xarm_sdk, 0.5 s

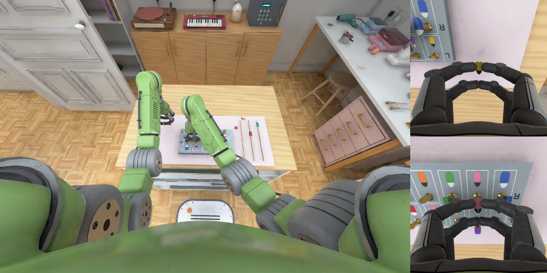R 472 58 60, 0 0 -100, -3 100 0, 7, tips 19 -12 130, 18 11 130, -18 6 130, -18 -6 130. L 538 226 105, -4 0 -100, 2 100 0, 6, tips 18 11 131, 18 -11 131, -18 -6 130, -18 6 130. Base. Camera 97 2 747, 48 1 -87, 2 -100 0
right.set_servo_cartesian([471.7, 57.6, 60.4, 179.9, -0.2, -178.6])
right.set_gripper_position(49)
right.move_thumb(18.7, -12.2, 129.5)
right.move_index(18.4, 11.1, 129.8)
right.move_middle(-18.4, 6.1, 130.2)
right.move_ring(-18.4, -5.5, 130.3)
left.set_servo_cartesian([537.9, 225.6, 104.9, -179.7, -2.5, 178.6])
left.set_gripper_position(43)
left.move_thumb(18.4, 11.4, 130.6)
left.move_index(18.4, -10.9, 130.6)
left.move_middle(-18.4, -5.6, 130.2)
left.move_ring(-18.4, 6.3, 130.1)
base.move(0.0, 0.0, 0.0)

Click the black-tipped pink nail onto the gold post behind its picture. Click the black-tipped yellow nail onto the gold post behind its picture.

right.set_servo_cartesian([470.4, 56.3, 44.7, 180.2, -9.3, -178.6])
right.set_gripper_position(0)
right.move_thumb(18.7, -8.2, 128.6)
right.move_index(18.4, 5.1, 127.8)
right.move_middle(-18.4, 1.1, 127.2)
right.move_ring(-18.4, -0.5, 127.3)
left.set_servo_cartesian([538.4, 225.7, 104.8, -179.7, -2.6, 178.6])
left.set_gripper_position(0)
left.move_thumb(18.4, 7.3, 128.3)
left.move_index(18.4, -5.0, 127.6)
left.move_middle(-18.4, -1.5, 128.1)
left.move_ring(-18.4, 2.2, 127.9)
base.move(-0.1, 0.0, 0.0)
